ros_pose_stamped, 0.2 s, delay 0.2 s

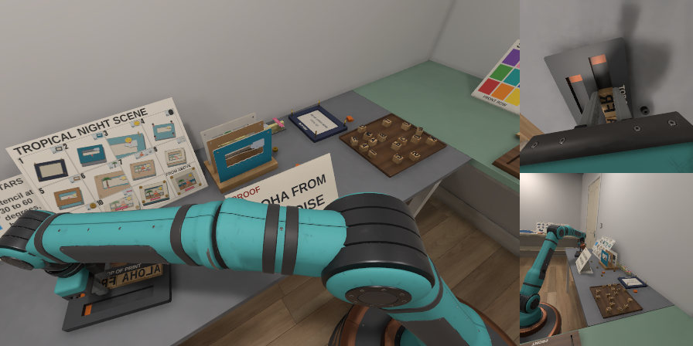R 673 640 32, 0 -1 -100, 93 -36 0, 24. Base. Camera 253 432 632, 57 -37 -73, -59 -80 -6
pose: {position: {x: 0.6730, y: 0.6397, z: 0.0316}, orientation: {x: 0.825, y: 0.565, z: -0.002, w: 0.002}}
gripper: {position: 0.0240}
base: {forward: 0.0000, left: 0.0000, turn_left: 0.000}

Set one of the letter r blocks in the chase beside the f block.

pose: {position: {x: 0.6723, y: 0.6377, z: 0.0390}, orientation: {x: 0.825, y: 0.565, z: 0.001, w: 0.000}}
gripper: {position: 0.0390}
